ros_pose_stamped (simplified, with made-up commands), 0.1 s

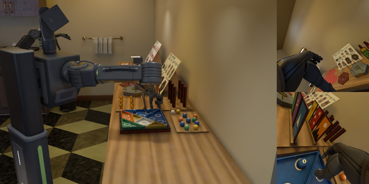R 542 -260 66, 4 0 -100, 100 -9 4, 23, tips 12 15 104, 13 64 106, 5 37 62, -8 33 55, -18 32 50. L 397 430 398, 61 -22 -76, -72 26 -65, 81, tips 13 10 103, 18 -89 104, 3 -90 105, -11 -90 102, -24 -88 86. Base. Camera -541 -1108 606, 70 64 -31, 67 -74 0
right_pose: {position: {x: 0.5417, y: -0.2596, z: 0.0657}, orientation: {x: 0.737, y: 0.675, z: 0.015, w: 0.013}}
right_gripper: {position: 0.0234}
right_thumb: {thumb_x: 0.0123, thumb_y: 0.0146, thumb_z: 0.1043}
right_index: {index_x: 0.0126, index_y: 0.0643, index_z: 0.1055}
right_middle: {middle_x: 0.0048, middle_y: 0.0369, middle_z: 0.0625}
right_ring: {ring_x: -0.0082, ring_y: 0.0335, ring_z: 0.0550}
right_little: {little_x: -0.0175, little_y: 0.0323, little_z: 0.0497}
left_pose: {position: {x: 0.3971, y: 0.4304, z: 0.3979}, orientation: {x: -0.540, y: 0.768, z: -0.282, w: 0.197}}
left_gripper: {position: 0.0806}
left_thumb: {thumb_x: 0.0127, thumb_y: 0.0104, thumb_z: 0.1033}
left_index: {index_x: 0.0177, index_y: -0.0891, index_z: 0.1042}
left_middle: {middle_x: 0.0034, middle_y: -0.0896, middle_z: 0.1052}
left_ring: {ring_x: -0.0105, ring_y: -0.0901, ring_z: 0.1021}
left_little: {little_x: -0.0237, little_y: -0.0879, little_z: 0.0857}
base: {forward: 0.0000, left: 0.0000, turn_left: 0.000}

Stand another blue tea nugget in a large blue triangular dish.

right_pose: {position: {x: 0.5921, y: -0.3299, z: 0.0661}, orientation: {x: 0.728, y: 0.685, z: 0.015, w: 0.017}}
right_thumb: {thumb_x: 0.0125, thumb_y: 0.0149, thumb_z: 0.1043}
right_index: {index_x: 0.0124, index_y: 0.0641, index_z: 0.1055}
right_middle: {middle_x: 0.0047, middle_y: 0.0370, middle_z: 0.0626}
right_ring: {ring_x: -0.0082, ring_y: 0.0335, ring_z: 0.0552}
right_little: {little_x: -0.0173, little_y: 0.0323, little_z: 0.0497}
left_pose: {position: {x: 0.3969, y: 0.4305, z: 0.3971}, orientation: {x: -0.540, y: 0.768, z: -0.281, w: 0.196}}
base: {forward: 0.0000, left: -0.0001, turn_left: 0.000}
